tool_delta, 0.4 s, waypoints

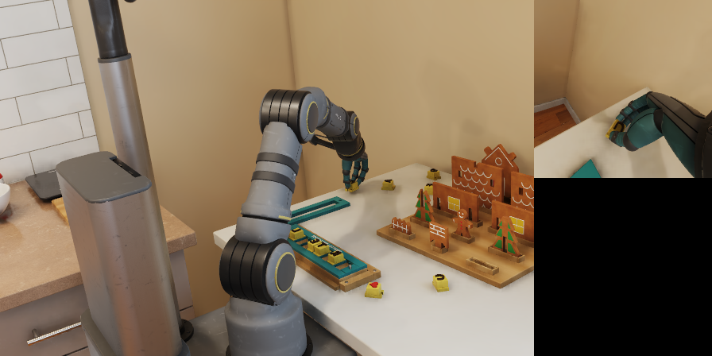R 135 589 1498, -19 97 17, 64 0 76, 17, tips 13 25 104, 18 55 105, 4 55 105. Base. Camera 618, -4 35 94, 99 12 0

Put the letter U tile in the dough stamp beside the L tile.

R505458438503493444485t501517495i500487496m500494497
